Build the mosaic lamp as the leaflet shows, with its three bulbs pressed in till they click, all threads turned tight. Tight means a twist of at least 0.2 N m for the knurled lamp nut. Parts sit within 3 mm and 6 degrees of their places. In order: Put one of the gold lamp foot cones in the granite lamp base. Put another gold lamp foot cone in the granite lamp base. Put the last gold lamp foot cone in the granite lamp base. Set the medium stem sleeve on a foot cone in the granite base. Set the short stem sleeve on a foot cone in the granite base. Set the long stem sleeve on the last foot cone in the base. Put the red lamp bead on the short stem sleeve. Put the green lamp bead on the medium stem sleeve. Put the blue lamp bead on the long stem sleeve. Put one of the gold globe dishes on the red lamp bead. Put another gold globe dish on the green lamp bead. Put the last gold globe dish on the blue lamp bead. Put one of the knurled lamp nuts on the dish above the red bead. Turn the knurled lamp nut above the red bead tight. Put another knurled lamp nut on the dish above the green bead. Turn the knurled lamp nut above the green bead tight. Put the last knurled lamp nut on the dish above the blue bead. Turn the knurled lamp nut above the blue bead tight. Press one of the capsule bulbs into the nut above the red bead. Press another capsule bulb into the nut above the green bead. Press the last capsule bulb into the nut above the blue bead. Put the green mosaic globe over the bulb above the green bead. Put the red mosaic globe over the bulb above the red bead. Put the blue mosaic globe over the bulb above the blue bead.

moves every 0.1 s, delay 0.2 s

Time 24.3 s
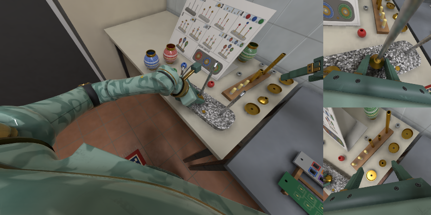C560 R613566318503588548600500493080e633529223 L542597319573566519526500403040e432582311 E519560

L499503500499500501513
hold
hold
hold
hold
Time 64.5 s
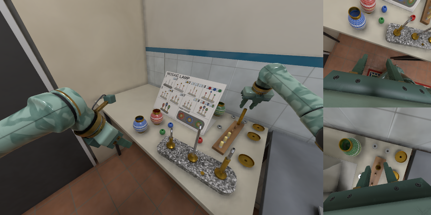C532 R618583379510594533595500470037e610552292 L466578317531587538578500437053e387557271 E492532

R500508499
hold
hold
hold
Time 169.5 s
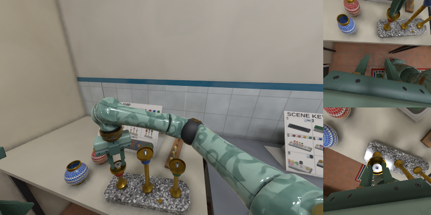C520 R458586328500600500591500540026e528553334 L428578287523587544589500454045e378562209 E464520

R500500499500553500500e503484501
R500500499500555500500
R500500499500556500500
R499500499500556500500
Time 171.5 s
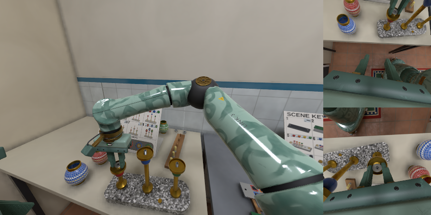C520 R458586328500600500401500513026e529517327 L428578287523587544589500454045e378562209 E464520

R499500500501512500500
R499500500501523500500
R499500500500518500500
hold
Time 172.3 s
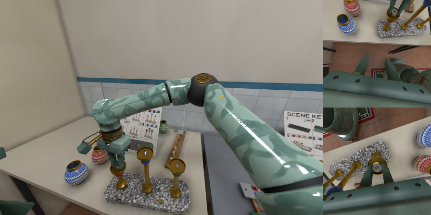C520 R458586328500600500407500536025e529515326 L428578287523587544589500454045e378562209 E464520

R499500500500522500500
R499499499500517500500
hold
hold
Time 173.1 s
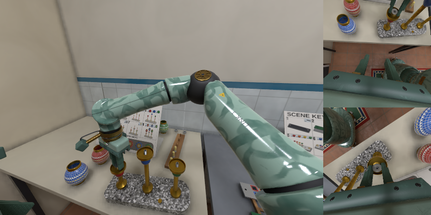C520 R458587328500600500421500561024e528512324 L428578287523587544589500454045e378562209 E464520

hold
hold
R500499500500501501511
hold
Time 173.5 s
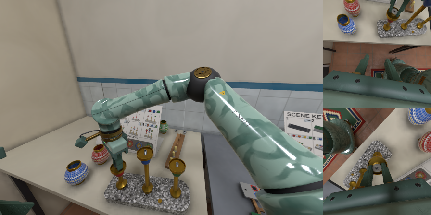C520 R458587328500600500431500572024e527511323 L428578287523587544589500454045e378562209 E464520

hold
hold
R500499499500496500500
R500499499500478500500
R500499499500458500500
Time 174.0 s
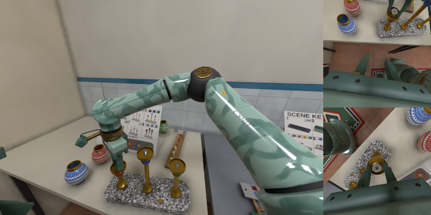C520 R458586328500600500431500572035e528511323 L428578287523587544589500454045e378562209 E464520

R500499500500449500500
R501500500500447500500
R501500500500447500500
R500500500500447500500
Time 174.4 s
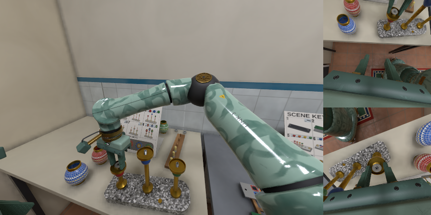C520 R458586328500600500402500520035e530518327 L428578287523587544589500454045e378562209 E464520

R500499500500447500500
R500500499500447500500
R500500499500447500500
R501500500500448499500
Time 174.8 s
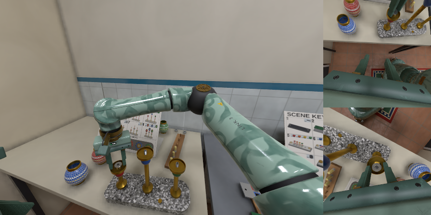C520 R458586328499600500417499445035e531526331 L428578287523587544589500454045e378562209 E464520

R501499500500448499500
R500499499500451500465
R500500499500469500500
R500500499500488500500
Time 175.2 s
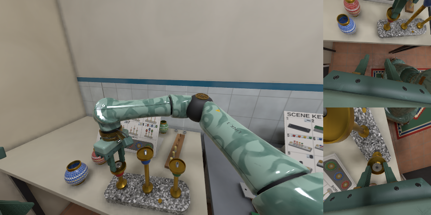C520 R458586328500600500479500402035e531533333 L428578287523587544589500454045e378562209 E464520

R500500500
R500500500500505500500
R500500500501525500500
R500500500501547500500
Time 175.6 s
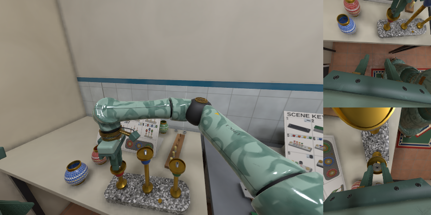C520 R458586328500600500498500400024e530534333 L428578287523587544589500454045e378562209 E464520

R501500500500558500500
R501500499500560501500
R500500499500560501500
R500499499500556500500
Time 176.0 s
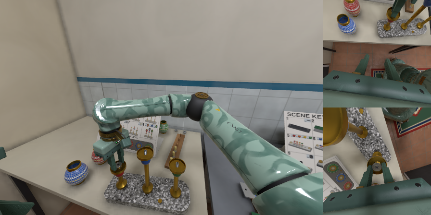C520 R458586328500600500437500423026e531526331 L428578287523587544589500454045e378562209 E464520

R500499499500536500500
R500499499500514500500
hold
hold
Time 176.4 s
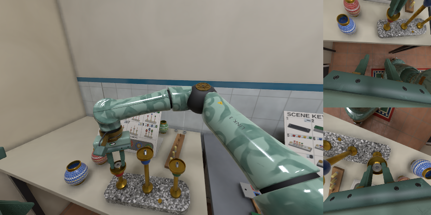C520 R458586328500600500403500476026e530521329 L428578287523587544589500454045e378562209 E464520

R500499499501512500500
R500499499501523500500
R499499499500518500500
hold
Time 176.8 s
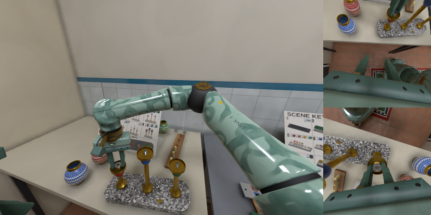C520 R458586328500600500400500493025e530520328 L428578287523587544589500454045e378562209 E464520

hold
hold
R499499499500512501500
R499499499500522501500
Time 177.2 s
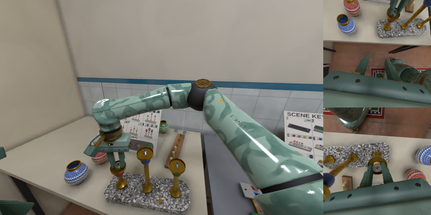C520 R458586328501600500400501500024e529519328 L428578287523587544589500454045e378562209 E464520

R499499499500518500500
hold
hold
R499499500500501501511
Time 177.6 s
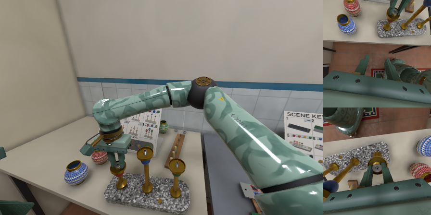C520 R458586328501600500402501520025e529517327 L428578287523587544589500454045e378562209 E464520

hold
R500499500
hold
hold
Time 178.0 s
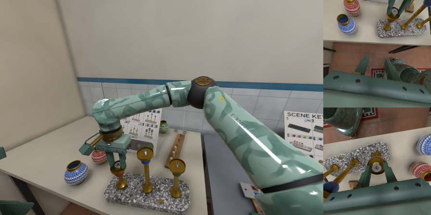C520 R458586328500600500402500521036e529517327 L428578287523587544589500454045e379562209 E464520

hold
hold
hold
R501500499
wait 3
R503490502499504500513
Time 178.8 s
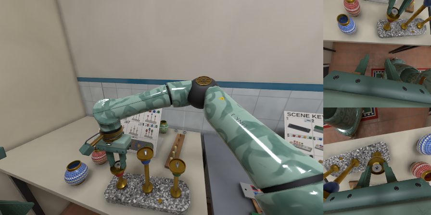C520 R458586328500600500402500521036e529517327 L428578287523587544589500454045e378562209 E464520

R508482507498510501500
R518485520497517502500
R529493532495522502500
R535498539495524502500
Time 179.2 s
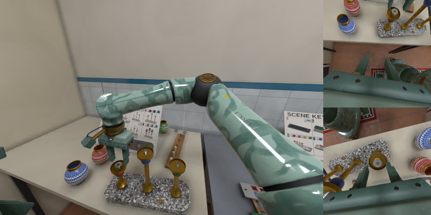C520 R462582332498600497406499535049e534515328 L428578287523587544589500454045e379562209 E464520

R537500540495523502500e535511510
R538501539496522502500e538515509
R538502539496522503500
R539504539496523504500
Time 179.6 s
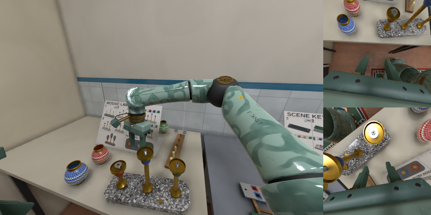C520 R477581349492599491423500564049e550519331 L428578287523587544589500454045e378562209 E464520

R538505538497524505500
R539506537497525506500
R539507537497526506500e534520500
R539509538497527507500
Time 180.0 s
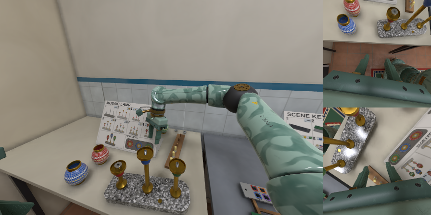C520 R494583365481598490451500587049e565524332 L428578287523587544589500454045e378562209 E464520

R538510538497528508500
R537510538499529510500
R538512538500530511500
R537514539501531511500
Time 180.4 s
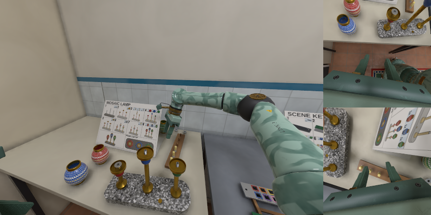C520 R510587382466594496490500599049e578532331 L428577286523587544589500454045e378562209 E464520

R535516541503531511500
R534517543504531512500
R533516544506530512500e514511494
R532517546507529511500
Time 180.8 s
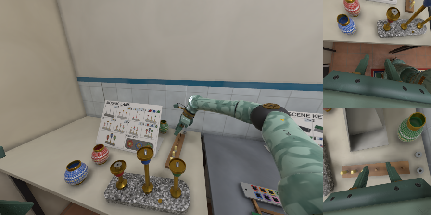C520 R525594399453587517535501594049e588540328 L428577286523587544589500454045e378562209 E464520

R529516547508528510500
R526517548508526508500
R523514547508522507500
R518511539507517505500
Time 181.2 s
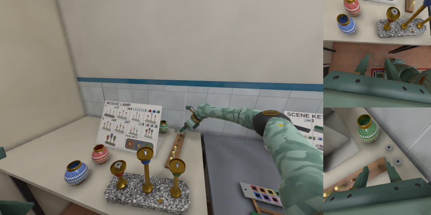C520 R538602419454577544570501572049e588545328 L428578287523587544589500454045e378562209 E464520

R513508528506513503500
R506504515504507501500
hold
R498499501
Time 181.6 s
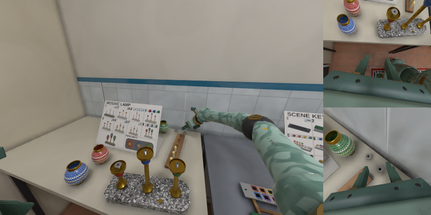C520 R545606432460571558582500557049e582549331 L428578287523587544589500454045e378562209 E464520

hold
hold
hold
hold
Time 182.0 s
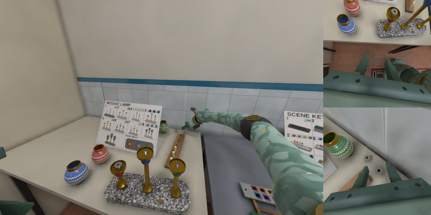C520 R544606432460571558582500557049e581550331 L428578287523587544589500454045e378562209 E464520

R499499500
R498499500
hold
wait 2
R500506501
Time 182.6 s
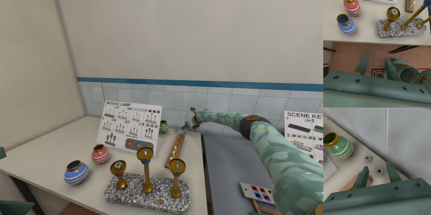C520 R544606432460571558582500557049e581549331 L428578287523587544589500454045e378562209 E464520

R499514502
R499518502
R500518501
R500516500
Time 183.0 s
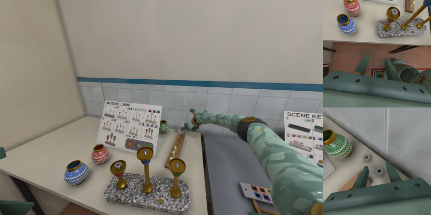C520 R544611433460571558582500557049e579553332 L428578287523587544589500454045e378562209 E464520

R500513499
R501507499
hold
hold
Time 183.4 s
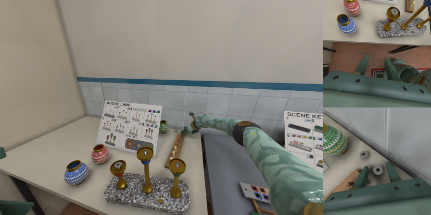C520 R543616433460571558582500557049e577556333 L428578287523587544589500454045e378562209 E464520

hold
R500500500500500500460
R500500500500500500460
R500499499500500500463
hold
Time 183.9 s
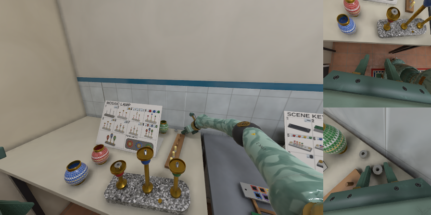C520 R544617433460571558582500557026e577556333 L428578287523587544589500454045e378562209 E464520

R500497500
R500489498500499500500
R498478494500497500500
R496470482500492501500
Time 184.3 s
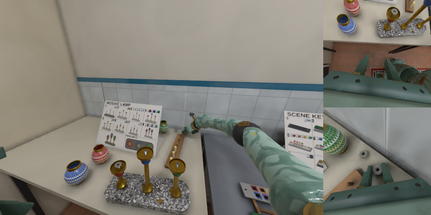C520 R543615433460571558582500558026e578555332 L428578287523587544589500454045e378562209 E464520

R493467469500487501500
R491469457500484500500
R489472449499483500500
R488476445499482501500
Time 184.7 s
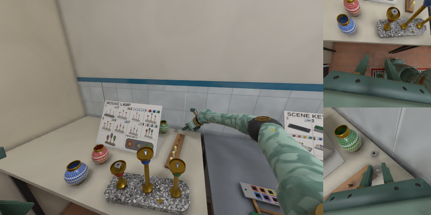C520 R541602421451571551572499570026e591548326 L428578287523587544589500454045e378562209 E464520

R487479444499481501500
R487480443499480501500
R486481443499479500500
R486482442499478500500
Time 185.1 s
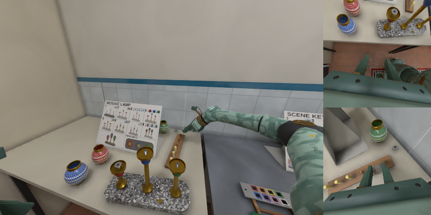C520 R536593398439571537551499586026e605548315 L428578287523587544589500454045e378562209 E464520

R486483442499476500500
R486482442499474501500
R486481442499473501500
R486481441499473500500
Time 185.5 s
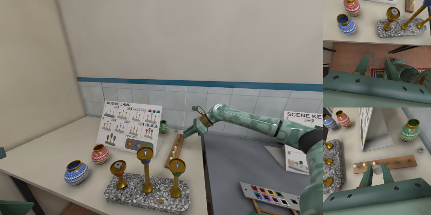C520 R530586374431571515520499598026e612550308 L428578287523587544589500454045e378562209 E464520

R487481441499474500500
R488480442499475500500
R489478443498475500500e499501500
R489478445498477500500e498500502
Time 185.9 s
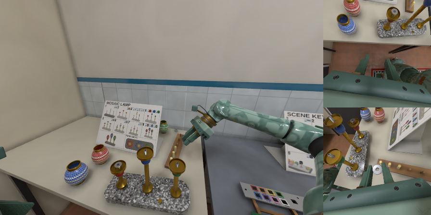C520 R524578350430571489484499599026e614550305 L428578287523587544589500454045e378562209 E464520

R490479450499480500500e497498502
R492482458499485500500e498497502
R495487469499489500500e498497502
R497493483e498498501
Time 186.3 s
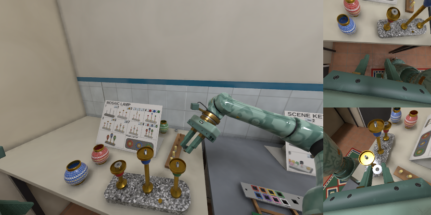C520 R520570329436571470457499590026e614550306 L428577287523587544589500454045e378562209 E464520

R499497494e499500501
hold
hold
hold
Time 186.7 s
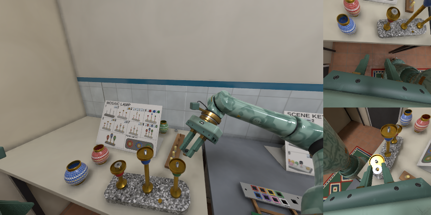C520 R520568325438571466453500588026e613549307 L428577286523587544589500454045e378562209 E464520

hold
hold
R501500499
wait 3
R491500494
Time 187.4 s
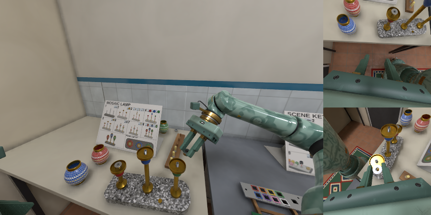C520 R520568324438571467453500588026e613549307 L428577286523587544589500454045e378562209 E464520

R482501488500499501500
R480502486
R484504489
R491507493
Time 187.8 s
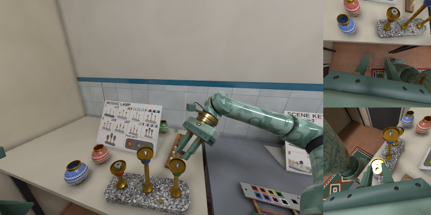C520 R514569321438571466452500588026e612548309 L428577286523587544589500454045e379562209 E464520

R497510497
R500511499
R501510500
R501506500
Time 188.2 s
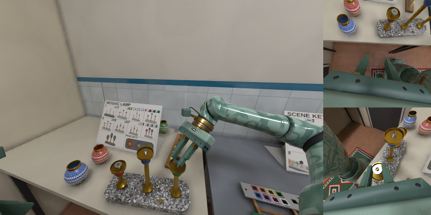C520 R511573319438570466452500588026e611548309 L428577286523587544589500454045e378562209 E464520

hold
R500501499
hold
R500501499500500499522
hold
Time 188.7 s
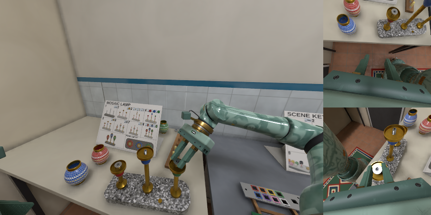C520 R511574319438570466452500588026e611548309 L428577286523587544589500454045e378562209 E464520

hold
hold
R501498500
R500492500501498498500
R500487500504494495500
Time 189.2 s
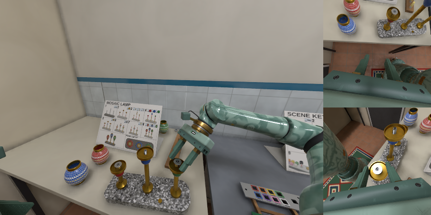C520 R511575319438571466452500588048e611548309 L428577286523587544589500454045e378562209 E464520

R499493500508488489500e480482521
R498501501511482484500e471474526 Le501502501
R498505502514479482500
R500504504517478483500
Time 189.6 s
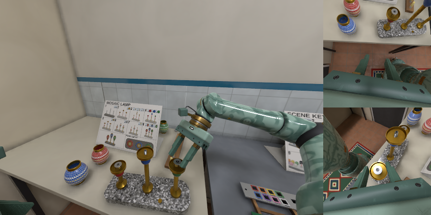C520 R511572320451580465441500581048e603542317 L428578287523587544589500454045e378563209 E464520

R502500503518476485500
R504497502518476487500
R505494501518476489500
R505492500518476491500
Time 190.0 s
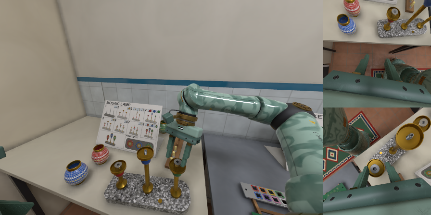C520 R511573321483595476417499556048e591532324 L428577287523587544589500454045e379563209 E464520

R503491498515480494500
R502492497511485496500
R501495498506492498500
hold
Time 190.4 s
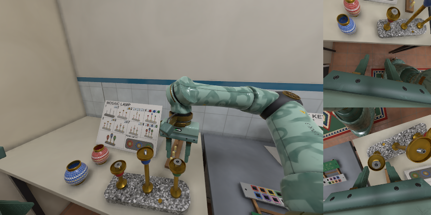C520 R513570321499600497404500528048e585525326 L428577287523587544589500454045e379563209 E464520

hold
R501500499500500500500
hold
R500501499
R500506499
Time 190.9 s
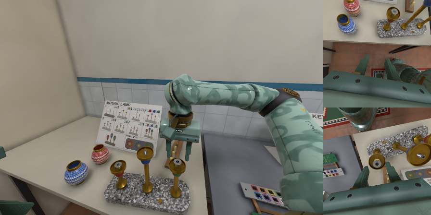C520 R513569320500600500403500523048e585525326 L428577287523587544589500454045e379563209 E464520

R501512499
R501514499
R501512499
R500506499
